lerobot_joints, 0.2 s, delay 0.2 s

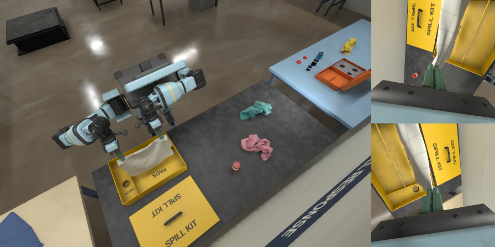R joints 142 71 -76 122 94 -100 -38, 446 -340 1167, 48 -1 -88, 88 -2 48, 2. L joints 153 -4 -89 88 97 -91 1, 444 -110 1162, 49 0 -87, -87 2 -49, 2. Torso joints 404. Base. Camera 903 -181 1973, -48 24 -85, 53 85 -6
{"right_j1.pos": 142.2, "right_j2.pos": 70.6, "right_j3.pos": -76.1, "right_j4.pos": 121.7, "right_j5.pos": 94.4, "right_j6.pos": -99.9, "right_j7.pos": -37.7, "right_grip.pos": 2, "left_j1.pos": 153.0, "left_j2.pos": -4.1, "left_j3.pos": -89.2, "left_j4.pos": 88.2, "left_j5.pos": 96.7, "left_j6.pos": -90.5, "left_j7.pos": 1.5, "left_grip.pos": 2, "t1.pos": 403.6, "forward.pos": 0.0, "left.pos": 0.0, "turn_left.pos": 0.0}

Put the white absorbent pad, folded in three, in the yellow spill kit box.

{"right_j1.pos": 135.2, "right_j2.pos": 75.3, "right_j3.pos": -79.6, "right_j4.pos": 129.4, "right_j5.pos": 90.1, "right_j6.pos": -93.5, "right_j7.pos": -35.6, "right_grip.pos": 3, "left_j1.pos": 148.2, "left_j2.pos": -3.6, "left_j3.pos": -93.6, "left_j4.pos": 95.6, "left_j5.pos": 94.2, "left_j6.pos": -85.8, "left_j7.pos": 8.5, "left_grip.pos": 3, "t1.pos": 403.7, "forward.pos": -0.1, "left.pos": 0.1, "turn_left.pos": 0.0}
